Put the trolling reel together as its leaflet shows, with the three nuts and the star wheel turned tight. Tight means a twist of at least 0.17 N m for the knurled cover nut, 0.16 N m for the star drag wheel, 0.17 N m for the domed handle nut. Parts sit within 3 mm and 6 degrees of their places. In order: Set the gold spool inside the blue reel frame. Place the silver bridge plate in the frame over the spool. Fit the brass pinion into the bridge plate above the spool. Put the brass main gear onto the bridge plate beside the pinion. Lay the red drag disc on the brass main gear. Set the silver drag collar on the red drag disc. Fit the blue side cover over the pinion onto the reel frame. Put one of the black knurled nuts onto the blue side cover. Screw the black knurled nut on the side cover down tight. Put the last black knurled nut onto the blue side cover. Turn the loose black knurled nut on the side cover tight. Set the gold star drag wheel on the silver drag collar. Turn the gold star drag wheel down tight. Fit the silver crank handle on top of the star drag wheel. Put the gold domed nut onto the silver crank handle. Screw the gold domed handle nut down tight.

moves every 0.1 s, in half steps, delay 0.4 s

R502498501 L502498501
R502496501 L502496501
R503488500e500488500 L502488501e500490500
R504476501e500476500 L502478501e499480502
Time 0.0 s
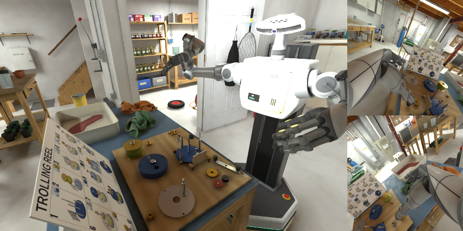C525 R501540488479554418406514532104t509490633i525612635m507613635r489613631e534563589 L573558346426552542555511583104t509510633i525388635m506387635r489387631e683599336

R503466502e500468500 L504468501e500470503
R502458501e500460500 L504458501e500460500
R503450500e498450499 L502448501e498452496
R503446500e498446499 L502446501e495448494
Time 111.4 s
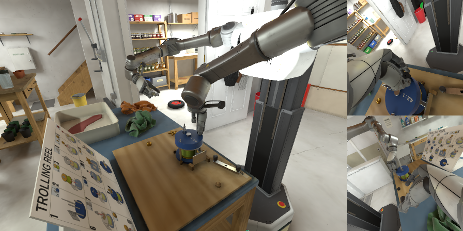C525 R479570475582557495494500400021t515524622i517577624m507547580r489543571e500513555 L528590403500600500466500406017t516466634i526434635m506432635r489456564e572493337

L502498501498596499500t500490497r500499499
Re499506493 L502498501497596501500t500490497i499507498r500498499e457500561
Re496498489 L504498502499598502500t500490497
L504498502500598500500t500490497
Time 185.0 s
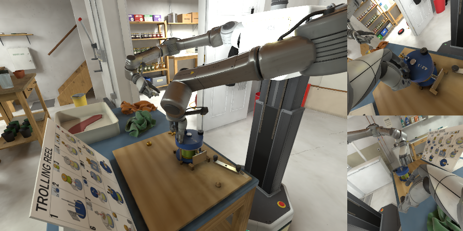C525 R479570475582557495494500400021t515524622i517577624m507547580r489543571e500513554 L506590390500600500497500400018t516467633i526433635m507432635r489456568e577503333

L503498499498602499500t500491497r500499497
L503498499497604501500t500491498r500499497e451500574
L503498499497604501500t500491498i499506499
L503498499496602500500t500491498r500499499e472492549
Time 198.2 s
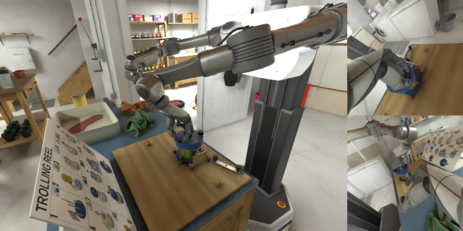C525 R479570475582557495494500400021t515524622i517577624m507547580r489543571e500513554 L506590390500600501402500519018t516466634i526432636m507432635r489454561e553507363

L504498497499438502500i500499500m500499500e498510504
L504498497499410502500t500503500i500497500m500497500
L504498497500400500500t499504500i500496500m500496500e510516485
L505498498503396499500m500497500r500500501
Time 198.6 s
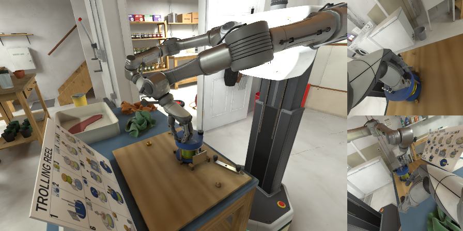C525 R479570475582557495494500400021t515524622i517577624m507547580r489543571e500513554 L506590390500600500412500547021t515468635i526431635m507431635r489455562e552506364

L505498498502396501500r500501505e529504454
L505498498502396501500r500501506
L503496499502396501500r500501506
L504498497502398501500t501496500i499502500m500502500r500500506e559496429
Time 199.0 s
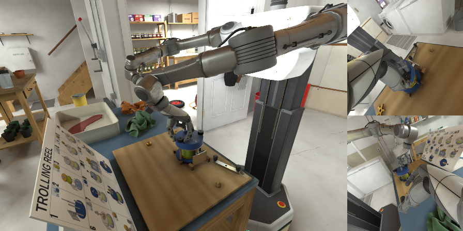C525 R479570475582557495494500400021t515524622i517577624m507547580r489543571e500513554 L506590390500600499401500483027t515471635i526428635m507427635r489455562e554508361

L505498498502402501500t501493500i499505500m500505500
L505498498502410501500i500505500e558484440
L504496500504444502500t501495500i500505500m500505500
Lt500498499i500501500m500501500
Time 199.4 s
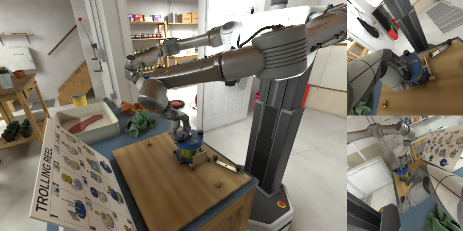C525 R479570475582557495494500400021t515524622i517577624m507547580r489543571e500513554 L506590390500600499442499419029t515472635i526427635m507427635r490457568e563508348

Lt501493498i499502499m499503498r500500498
Lt501489497i499503499m499504498r500500497
L503498499500506500500t501487497i499504499m500505498r500500497
L503498499500536500500t501488497i499505499r500500497
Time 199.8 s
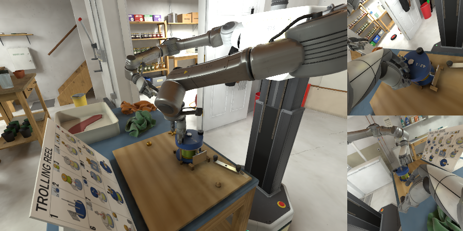C525 R479570475582557495494500400021t515524622i517577624m507547580r489543571e500513555 L506590390500600499490500401020t516467635i526432636m507431636r490456572e574505336

L502498501500570500500t501488496i499506498m500505498r500500497e450520553
L502498501500590500500t501489497m500506498r500500497
L504498502500596500500t501489497r500500497e435514578
L504498502498598499500t500489497r500500497
